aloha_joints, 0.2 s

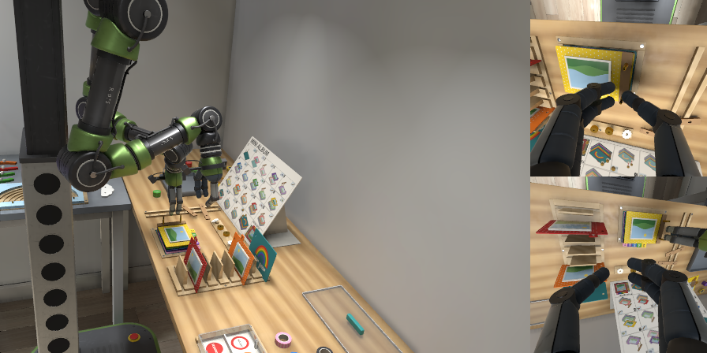R joints -16 -24 134 -28 -109 -91, 301 -174 1036, 1 25 -97, -15 96 25, 25, tips 0 -22 146, 12 20 147, -12 20 147. L joints -49 -16 103 -20 -109 -44, 262 38 889, 1 -19 -98, 2 98 -19, 9, tips 0 13 145, 12 -13 146, -12 -12 146. Torso joints 803. Base. Camera -90 -1306 1629, 42 82 -39, 91 -40 12
[-0.864, -0.276, 1.806, -0.352, -1.894, -0.772, 0.07, 0.000, 0.013, 0.145, 0.012, -0.013, 0.146, -0.012, -0.012, 0.146, -0.279, -0.423, 2.345, -0.480, -1.898, -1.587, 0.20, 0.000, -0.022, 0.146, 0.012, 0.020, 0.147, -0.012, 0.020, 0.147, 0.803, 0.000, 0.000, 0.000]

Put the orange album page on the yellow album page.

[-0.847, -0.311, 1.861, -0.368, -1.740, -0.874, 0.04, 0.000, 0.009, 0.144, 0.012, -0.010, 0.145, -0.012, -0.009, 0.145, -0.278, -0.423, 2.345, -0.480, -1.898, -1.587, 0.20, 0.000, -0.022, 0.146, 0.012, 0.021, 0.147, -0.012, 0.021, 0.147, 0.803, 0.000, 0.000, 0.000]
